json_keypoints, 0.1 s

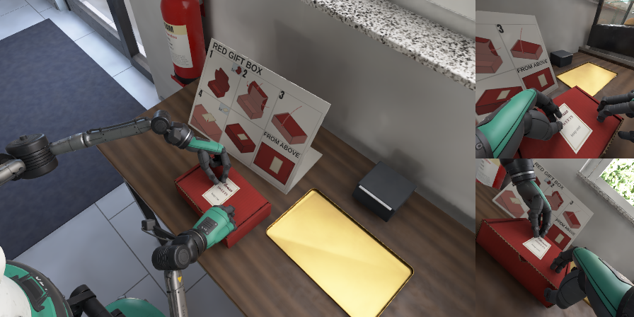R 470 -106 68, 32 1 -95, 95 4 32, 38, tips 15 21 124, 23 74 126, 6 74 125, -10 40 66, -22 39 59. L 569 -16 83, -31 -54 -78, -87 50 0, 3, tips 15 -37 125, 23 -56 125, 6 -53 124, -10 -40 66, -21 -39 60. Base. Camera 219 -409 925, 42 39 -82, 64 -77 -3
{"right": {"points": [431.8, -108.0, 181.9, 442.6, -107.3, 58.9, 497.6, -105.1, 77.4], "thumb": [14.7, 20.5, 124.3], "index": [23.1, 73.6, 125.7], "middle": [6.2, 73.6, 125.2], "ring": [-9.9, 39.9, 66.2], "little": [-21.7, 39.4, 59.3]}, "left": {"points": [607.1, 49.0, 177.2, 559.7, -10.0, 83.4, 579.2, -21.3, 83.3], "thumb": [15.4, -37.1, 124.9], "index": [23.2, -56.3, 125.3], "middle": [6.0, -53.1, 124.4], "ring": [-9.7, -40.0, 66.5], "little": [-21.5, -38.8, 60.1]}, "base": [0.0, 0.0, 0.000]}

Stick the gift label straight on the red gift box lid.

{"right": {"points": [434.6, -107.5, 176.4, 443.0, -106.5, 53.1, 498.9, -104.2, 70.9], "thumb": [14.9, 20.7, 124.3], "index": [23.2, 73.5, 125.8], "middle": [6.3, 74.9, 126.5], "ring": [-9.9, 39.9, 66.4], "little": [-21.0, 38.9, 59.4]}, "left": {"points": [617.9, 36.3, 176.1, 570.0, -22.1, 82.0, 591.4, -34.3, 81.9], "thumb": [15.4, -37.2, 124.9], "middle": [6.1, -58.7, 126.5], "ring": [-9.7, -40.0, 66.7], "little": [-21.3, -38.8, 60.2]}, "base": [-0.2, 0.0, 0.000]}
